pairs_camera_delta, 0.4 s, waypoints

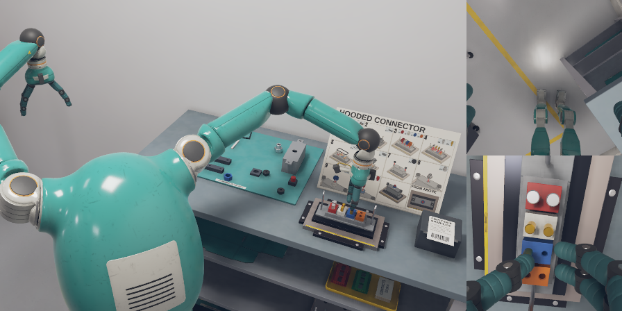R 386 151 1507, -5 84 54, 24 -52 82, 18, tips 0 -18 145, 12 17 146, -12 17 147. L -641 -168 1599, -4 84 55, 89 -22 40, 126, tips 0 75 145, 12 -74 147, -12 -74 147. Base. Camera 1031, 4 -84 -55

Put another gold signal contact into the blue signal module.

R: position x=-35 y=-40 z=+2 rotation rx=+0.2 ry=-1.9 rz=-1.2 grip=+4 thumb thumb_x=+0 thumb_y=-4 thumb_z=+0 index index_x=+0 index_y=+0 index_z=+0 middle middle_x=+0 middle_y=+1 middle_z=+0 | L: position x=+0 y=+0 z=+0 | base forward=+0 left=+0 turn_left=+0.0
